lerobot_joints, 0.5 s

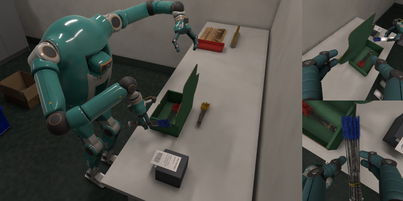R joints 63 49 -42 111 64 -89 113, 494 -120 127, 24 21 -95, 65 -76 0, 29, tips 0 -23 144, 12 22 146, -12 25 147. L joints 40 91 -7 114 -73 53 -104, 508 273 340, 55 -56 -62, -73 -68 -3, 74, tips 0 50 146, 12 -41 147, -12 -41 147. Torso joints 456. Base. Camera 900 -790 894, -39 67 -63, 87 50 0
{"right_j1.pos": 63.5, "right_j2.pos": 49.1, "right_j3.pos": -41.5, "right_j4.pos": 111.4, "right_j5.pos": 63.7, "right_j6.pos": -89.0, "right_j7.pos": 112.9, "right_grip.pos": 23, "right_thumb_x.pos": 0.0, "right_thumb_y.pos": -22.6, "right_thumb_z.pos": 144.4, "right_index_x.pos": 11.5, "right_index_y.pos": 21.8, "right_index_z.pos": 145.9, "right_middle_x.pos": -11.5, "right_middle_y.pos": 25.2, "right_middle_z.pos": 146.6, "left_j1.pos": 39.9, "left_j2.pos": 90.6, "left_j3.pos": -7.3, "left_j4.pos": 113.9, "left_j5.pos": -72.7, "left_j6.pos": 53.1, "left_j7.pos": -103.6, "left_grip.pos": 58, "left_thumb_x.pos": 0.0, "left_thumb_y.pos": 50.0, "left_thumb_z.pos": 146.1, "left_index_x.pos": 11.5, "left_index_y.pos": -40.7, "left_index_z.pos": 146.9, "left_middle_x.pos": -11.5, "left_middle_y.pos": -40.7, "left_middle_z.pos": 146.9, "t1.pos": 456.3, "forward.pos": 0.0, "left.pos": 0.0, "turn_left.pos": 0.0}

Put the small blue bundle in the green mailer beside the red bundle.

{"right_j1.pos": 78.4, "right_j2.pos": 35.4, "right_j3.pos": -48.1, "right_j4.pos": 95.5, "right_j5.pos": 69.8, "right_j6.pos": -90.1, "right_j7.pos": 86.4, "right_grip.pos": 12, "right_thumb_x.pos": 0.0, "right_thumb_y.pos": 3.8, "right_thumb_z.pos": 132.6, "right_index_x.pos": 11.5, "right_index_y.pos": 2.7, "right_index_z.pos": 138.9, "right_middle_x.pos": -11.5, "right_middle_y.pos": 0.2, "right_middle_z.pos": 137.7, "left_j1.pos": 60.3, "left_j2.pos": 74.3, "left_j3.pos": -24.4, "left_j4.pos": 93.4, "left_j5.pos": -76.4, "left_j6.pos": 75.0, "left_j7.pos": -130.5, "left_grip.pos": 33, "left_thumb_x.pos": 0.0, "left_thumb_y.pos": 30.8, "left_thumb_z.pos": 146.1, "left_index_x.pos": 11.5, "left_index_y.pos": -25.1, "left_index_z.pos": 147.0, "left_middle_x.pos": -11.5, "left_middle_y.pos": -25.1, "left_middle_z.pos": 147.0, "t1.pos": 456.9, "forward.pos": 0.0, "left.pos": -0.1, "turn_left.pos": 0.0}
